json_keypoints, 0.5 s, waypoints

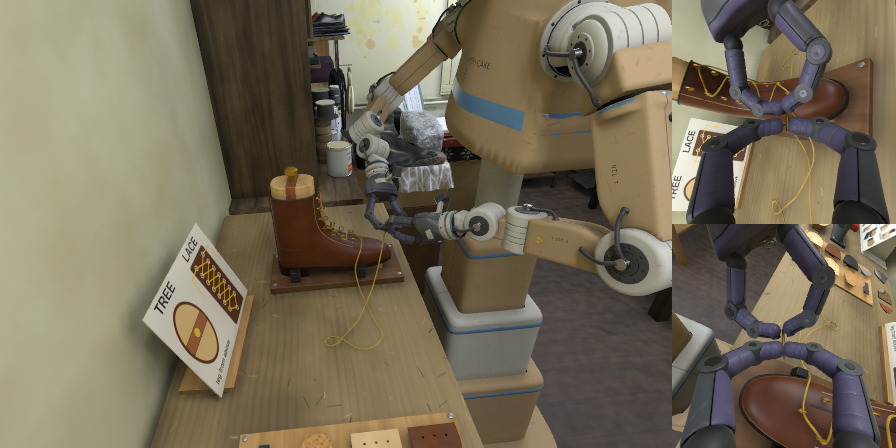R 284 50 143, -3 80 -60, 91 27 31, 0, tips 0 -8 131, 0 6 132. L 282 59 145, 68 -60 -42, -64 -19 -75, 4, tips 0 12 130, 0 -8 131. Base. Camera 447 828 642, -4 -86 -51, -100 8 -5
{"right": {"points": [287.8, -46.3, 215.0, 274.5, 47.2, 140.3, 292.7, 52.6, 146.5], "thumb": [0.0, -7.9, 130.6], "index": [0.0, 6.3, 131.8]}, "left": {"points": [201.0, 131.0, 195.4, 274.8, 56.2, 136.2, 289.9, 60.9, 153.9], "thumb": [0.0, 12.2, 130.2], "index": [0.0, -8.1, 130.8]}, "base": [0.0, 0.0, 0.000]}

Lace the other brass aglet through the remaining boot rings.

{"right": {"points": [288.4, -45.7, 215.4, 275.2, 47.8, 140.7, 293.4, 53.2, 146.9], "thumb": [0.0, 2.1, 123.4], "index": [0.0, -10.4, 120.5]}, "left": {"points": [199.5, 137.2, 195.5, 270.6, 61.5, 133.0, 291.0, 67.8, 157.0], "thumb": [0.0, 14.5, 130.1], "index": [0.0, -14.0, 130.9]}, "base": [0.0, -0.1, 0.000]}
